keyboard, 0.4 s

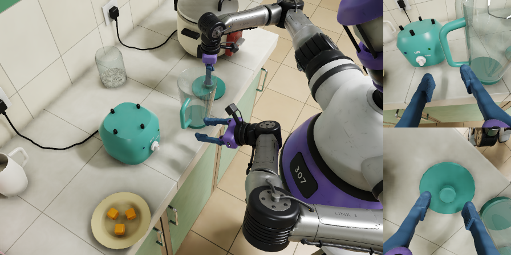R 67 871 887, 1 100 -1, -14 0 -99, 56. L 43 833 608, -81 42 42, 43 -6 90, 46. Camera 948, 0 80 59, 100 0 0

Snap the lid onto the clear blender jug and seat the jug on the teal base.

R> f5 L> a5 w3
